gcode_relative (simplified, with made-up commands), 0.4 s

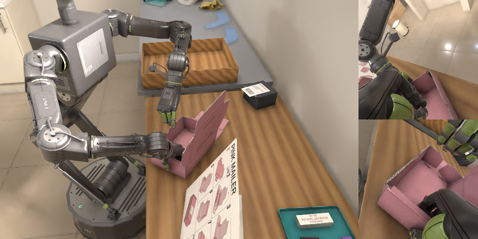R 500 -177 808, 0 -4 -100, 7 100 -3, 20, tips 15 33 122, 20 69 125, 4 68 125, -13 65 121, -28 67 110. L 449 -68 926, 10 6 -99, 7 100 7, 1, tips 15 -33 124, 20 -46 124, 4 -51 125, -12 -51 122, -28 -80 109. Base. Camera 855 -857 1639, -33 71 -62, 92 39 -3

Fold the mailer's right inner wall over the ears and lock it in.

T1 G91 G1 X-0.1 Y1.4 Z0.7 A0.0 B0.0 C0.0 S5.5
T1 M100 (thumb) -1.2 -0.1 0.1
T2 G91 G1 X0.1 Y1.5 Z-0.1 A0.0 B0.0 C0.0 S0.0
T2 M100 (thumb) 0.0 -5.7 0.3
T2 M100 (little) 0.0 7.1 0.0
